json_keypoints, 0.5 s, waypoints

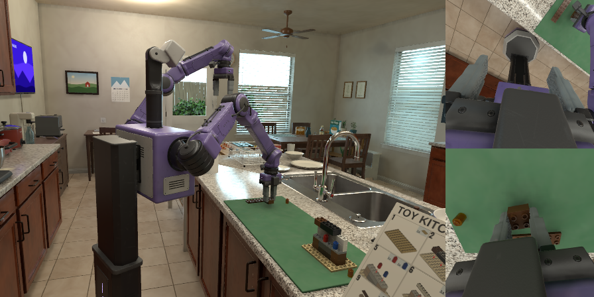R 550 -181 47, 0 0 -100, -97 23 0, 30. L 481 95 526, 0 0 -100, 0 -100 0, 94. Base. Camera -520 -1046 523, 65 74 -18, 75 -66 3
{"right": {"points": [549.2, -180.9, 167.0, 574.1, -186.9, 47.1, 525.1, -175.3, 47.0]}, "left": {"points": [481.4, 95.1, 645.5, 481.4, 38.1, 525.5, 481.4, 152.1, 525.5]}, "base": [0.0, 0.0, 0.000]}

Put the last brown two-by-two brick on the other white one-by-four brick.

{"right": {"points": [462.7, -365.2, 237.6, 472.3, -368.0, 117.7, 453.3, -362.0, 117.6]}, "left": {"points": [480.3, 94.9, 645.9, 480.4, 37.8, 525.9, 480.4, 151.8, 525.9]}}
